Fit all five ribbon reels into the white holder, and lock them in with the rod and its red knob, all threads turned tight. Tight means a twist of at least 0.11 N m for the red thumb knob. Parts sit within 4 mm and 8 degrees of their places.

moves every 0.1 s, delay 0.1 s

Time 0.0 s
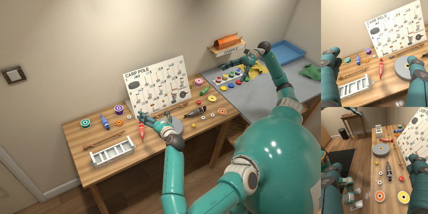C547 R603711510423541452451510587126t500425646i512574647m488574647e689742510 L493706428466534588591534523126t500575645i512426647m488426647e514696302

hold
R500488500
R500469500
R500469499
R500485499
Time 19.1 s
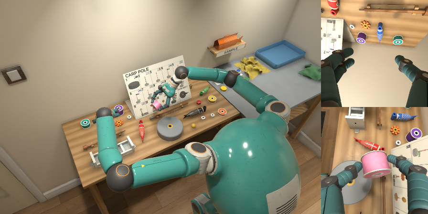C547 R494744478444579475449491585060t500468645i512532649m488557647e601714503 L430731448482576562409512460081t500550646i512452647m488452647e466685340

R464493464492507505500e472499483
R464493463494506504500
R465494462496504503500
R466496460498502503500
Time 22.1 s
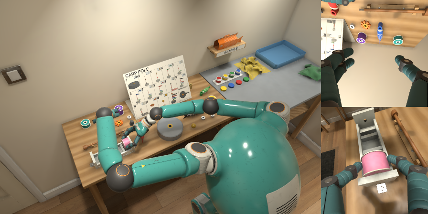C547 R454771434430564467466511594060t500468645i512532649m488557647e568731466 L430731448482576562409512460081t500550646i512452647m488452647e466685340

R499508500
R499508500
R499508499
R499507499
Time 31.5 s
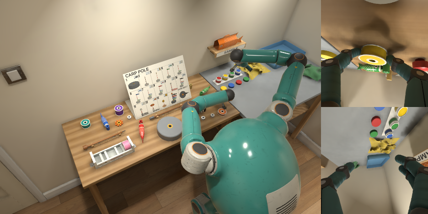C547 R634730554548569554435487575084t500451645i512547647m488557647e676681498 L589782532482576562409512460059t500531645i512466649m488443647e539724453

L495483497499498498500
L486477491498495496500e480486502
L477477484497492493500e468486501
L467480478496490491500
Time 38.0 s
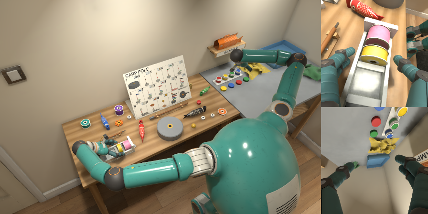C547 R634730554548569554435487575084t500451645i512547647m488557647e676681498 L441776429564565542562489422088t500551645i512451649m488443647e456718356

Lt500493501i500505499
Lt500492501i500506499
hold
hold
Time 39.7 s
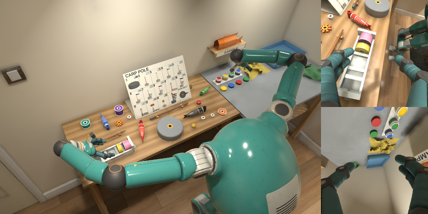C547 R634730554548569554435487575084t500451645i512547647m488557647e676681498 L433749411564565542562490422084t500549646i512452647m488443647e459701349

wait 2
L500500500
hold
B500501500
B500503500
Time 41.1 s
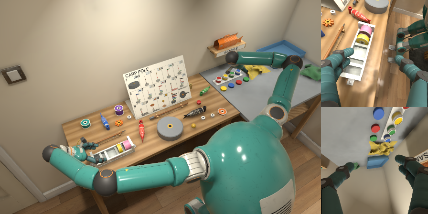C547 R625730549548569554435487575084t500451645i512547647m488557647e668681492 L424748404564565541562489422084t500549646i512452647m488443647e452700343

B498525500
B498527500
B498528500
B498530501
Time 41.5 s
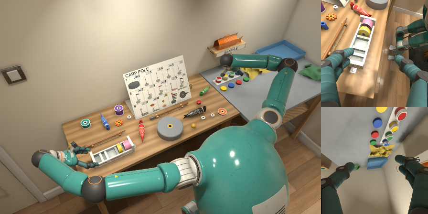C547 R616730542548569554435487575084t500451645i512547647m488557647e660681486 L415748397564565541562489422084t500549646i512452647m488443647e443700337

B497531501
B497533500
B497535500
B497536500
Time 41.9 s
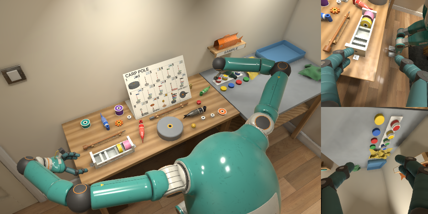C547 R604730534548569554435487575084t500451645i512547647m488557647e648681479 L403748389564565542562489422084t500549646i512452647m488443647e432700329

B497537500
B497538500
B497538500
B497539500
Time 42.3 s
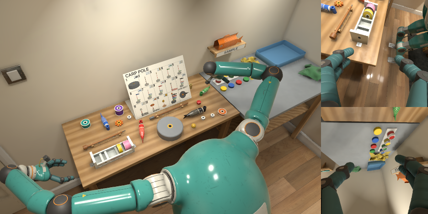C547 R591730525548569554435487574084t500451645i512547647m488557647e635681470 L390748380564565542562489422084t500549646i512452647m488443647e418700320

B497540500
B496540500
B496540500
B497540500
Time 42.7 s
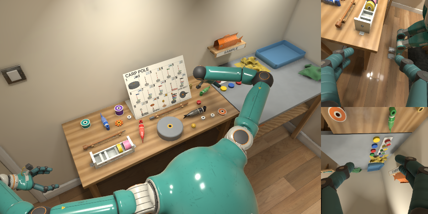C547 R576730515548569554435487574084t500451645i512547647m488557647e621681460 L375748370564565542562489422084t500549646i512452647m488443647e404700310

B497540500
B497540500
B496539501
B496538501
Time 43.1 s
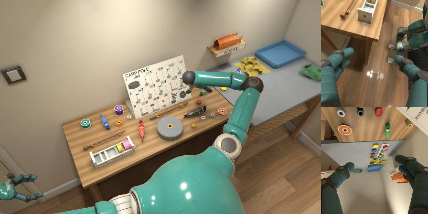C547 R562730506548569554435487574084t500451645i512547647m488557647e606681450 L361748360564565542562489422084t500549646i512452647m488443647e389700301

B497538500
B497537500
B497535500
B497534500
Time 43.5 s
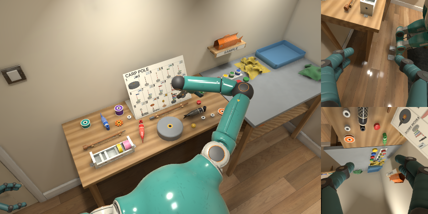C547 R548730496548569554434487574084t500451645i512547647m488557647e592681441 L347748351564565542562489422084t500549646i512452647m488443647e376700291

B498533500
B498532500
B497530500
B497528500
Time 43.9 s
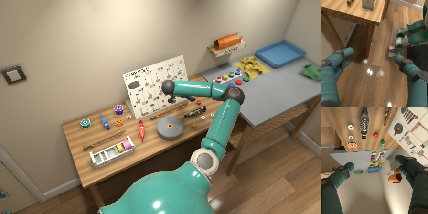C547 R536730488548569554434487574084t500451645i512547647m488557647e580681433 L335748343564565542562489422084t500549646i512452647m488443647e364700283

B498526500
B498524500
B498522500
B498520500
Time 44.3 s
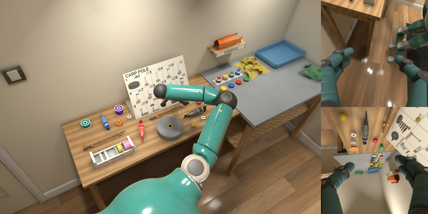C547 R527730482548569554434487574084t500451645i512547647m488557647e571681426 L326748336564565542562489422084t500549646i512452647m488443647e354700276

B499518500
B499516500
B499513500
B499511500
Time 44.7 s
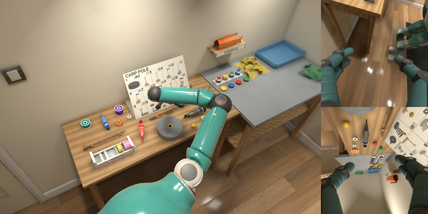C547 R521730478548569554434487574084t500451645i512547647m488557647e564681421 L320748332564565542562489422084t500549646i512452647m488443647e348700272

B499508500
B499506500
hold
hold
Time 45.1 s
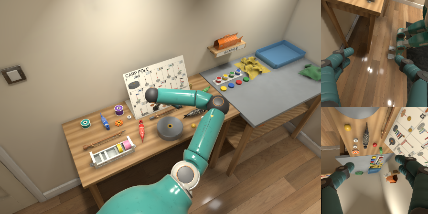C547 R518730476548569554434487574084t500451645i512547647m488557647e561681419 L317748330564565542562489422084t500549646i512452647m488443647e345700269

hold
hold
hold
R508503502 L506501506t500502500i500501500m500502500
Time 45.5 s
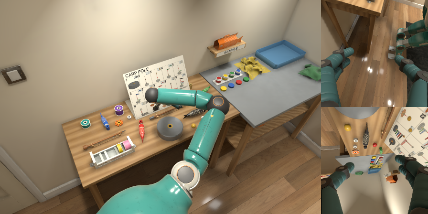C547 R518730476548569554434487574084t500451645i512547647m488557647e561681419 L317748330564565542562489422084t500549646i512452647m488443647e344700269

R517507505 L512502514t500494500i500510500m500510500
R528512509 L518502520502502502500t500492500i500511500m500511500
R536515512 L520503522504504505500t500491500i500511500m500511500
R543518513 L517503519506507508500t500494500i500512500m500511500
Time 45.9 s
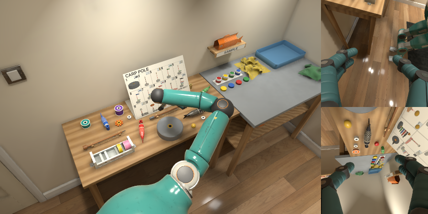C547 R527734479548569554434487574084t500451645i512547647m488557647e566683417 L323749337563565542560492421070t500543646i512461647m488452647e345698269

R547519514 L513501515509510510500t500496500i500512500m500512500
R548520515 L511501512510512511500t500493500i500511500m500512500
R548521515 L510501511510512511500t500488500m500512500
R548521515 L509501511509512511500t500488500m500512500
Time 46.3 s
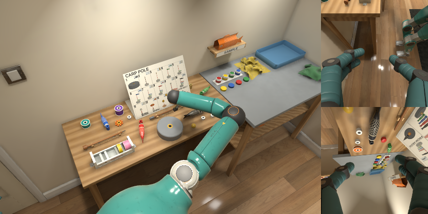C547 R547742485548569554434487574084t500451645i512547647m488557647e577687409 L329750343559569541547511413049t500536646i512474647m488466647e346694268

R548520515 L509501511509512511500t500497499i500504499m500503499
R547520515 L510501511509512511500t500488497i500510497m500510498
R546521515 L509501510509513511500t500496499i500502499m500503499
R547522515 L509501511508513512500t500488497i500506498m500509498
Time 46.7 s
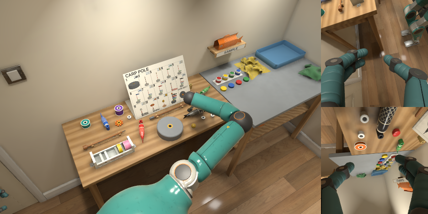C547 R568751492548569554434487574084t500451645i512547647m488557647e583689403 L333751348555574540527529408029t500524644i512481646m488476646e347691268

R547522515500501500500 L509501511508513512500t500502501i500495501m500500501
R545523514 L510501511508513511500
R541523514 L510501511508513511500t500505502
R535522512 L510501511507514511500
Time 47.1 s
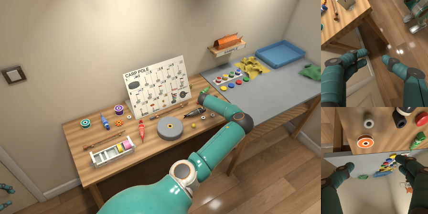C547 R588761498549569553435488575084t500451645i512547647m488557647e584690402 L337751353549578539503543410029t500523645i512478646m488477646e347690268

R526520510 L509501510507514510500
R515518507 L507501509506511508500
R506514504 L505501507504508507500
R502508502 L504501504502505504500
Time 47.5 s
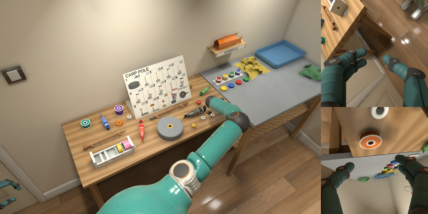C547 R597769502548569553435488575084t500451645i512547647m488557647e582692406 L340752356545581538482550415030t500525645i512477646m488477647e347692268

L502500501501502501500
hold
hold
hold
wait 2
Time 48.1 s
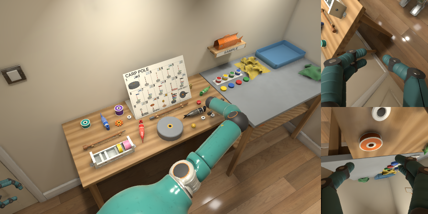C547 R598771503548569553435488575084t500451645i512547647m488557647e581693407 L341752357544582537476551417031t500525645i512477646m488477647e346692269

R500499500
hold
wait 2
R501508501
R502515502501500500500
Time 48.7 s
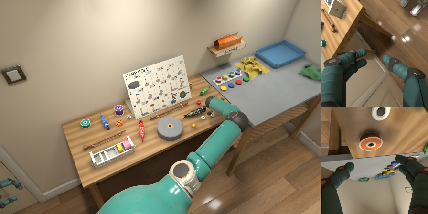C547 R598771503548569553435488575084t500451645i512547647m488557647e581693407 L341752357544582537476551417031t500525645i512477646m488477647e346692269

R503519502
R504518502
R503516501
R503514501
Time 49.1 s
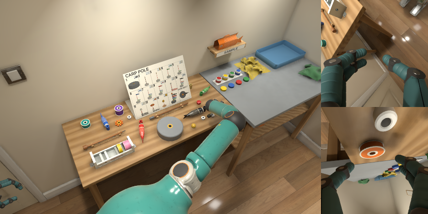C547 R599778503548569554435487575084t500451645i512547647m488557647e579696410 L341752357544582537476551417031t500525645i512477646m488477647e346692269

R501512500
R500509500
R500505500
hold
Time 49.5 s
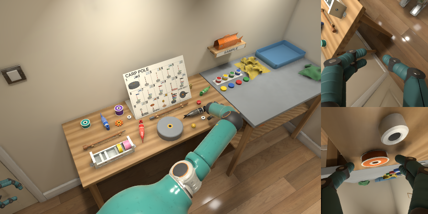C547 R600783503548569554435487575084t500451645i512547647m488557647e577698412 L341752357544582537476551417031t500525645i512477646m488477647e346692269

Rt500502500
Rt500503500
Rt500500501i500490500
Rt500499500i500483500
Rt500518499i500484500
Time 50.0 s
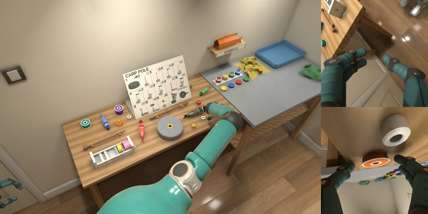C547 R600784503549569554435487575081t500452646i512543647m488557647e577698412 L341752357544582537476551417031t500525645i512477646m488477647e346692269

Rt500523499i500485500
R499501501i500487500
Rt500511499i500486499
Rt500509498i500484498
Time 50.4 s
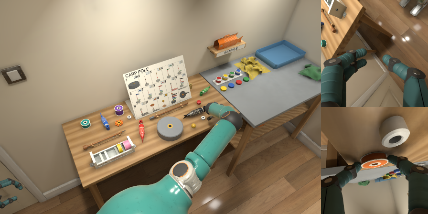C547 R600784503548569554435487575061t500467646i512533648m488557647e577698412 L341752357544582537476551417031t500525645i512477646m488477647e346692269

hold
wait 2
R498492499 L502500503502504503500
R495483497499500501500 L505501507504508506500
R486478493498500503500 L508501509505512509500
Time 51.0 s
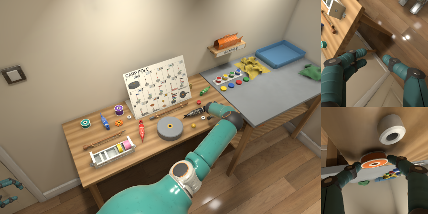C547 R599781503548569554435487575061t500466646i512532649m488557647e578698411 L342752358543582537471551419031t500525645i512477646m488477647e346692269

R476479488496501504500 L509501510505513510500
R466481484495502505500 L509501510505514510500
R460484482495502507500 L509501510506514510500
R456487480495502507500 L509501511506515510500
